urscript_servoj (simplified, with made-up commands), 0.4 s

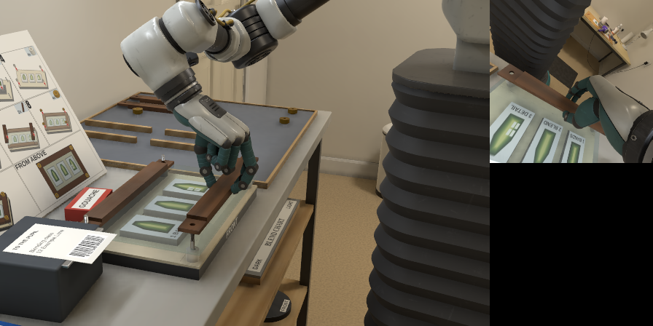R joints 5 53 107 93 -99 -78, 338 -344 86, -2 1 -100, -17 99 1, 25, tips 15 28 124, 24 68 125, 6 68 125, -10 43 56, -22 42 51. Torso joints 389. Base. Camera 1085 47 434, -84 -40 -35, -44 90 3
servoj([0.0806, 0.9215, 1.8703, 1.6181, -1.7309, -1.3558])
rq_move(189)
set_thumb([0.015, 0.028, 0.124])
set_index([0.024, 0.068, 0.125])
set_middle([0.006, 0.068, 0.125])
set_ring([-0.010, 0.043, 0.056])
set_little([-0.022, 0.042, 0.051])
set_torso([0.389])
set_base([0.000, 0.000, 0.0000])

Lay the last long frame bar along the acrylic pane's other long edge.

servoj([0.0794, 0.9085, 1.8597, 1.6019, -1.7340, -1.3677])
rq_move(228)
set_thumb([0.017, 0.044, 0.119])
set_index([0.023, 0.059, 0.123])
set_middle([0.006, 0.059, 0.122])
set_little([-0.021, 0.041, 0.052])
set_base([0.000, 0.000, 0.0001])
